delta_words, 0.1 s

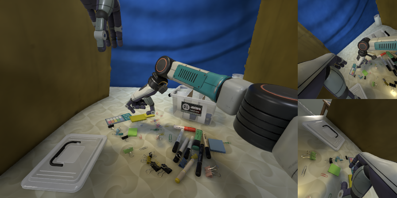R -33 292 511, 3 100 6, -98 2 18, 24, tips 16 18 106, 16 79 106, 6 36 86, -9 31 78, -18 32 70. L -87 11 347, 0 100 0, -8 0 -100, 93, tips 15 10 122, 21 -103 119, 4 -105 123, -13 -106 119, -28 -102 98. Camera 374, 0 40 92, 100 0 0

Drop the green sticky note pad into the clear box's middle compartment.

R left 27 down 34 near 12 tipnear 3 ccw 3 tipleft 1 open 1t500499500i500500500m500500500r500500500l500500500 L right 0
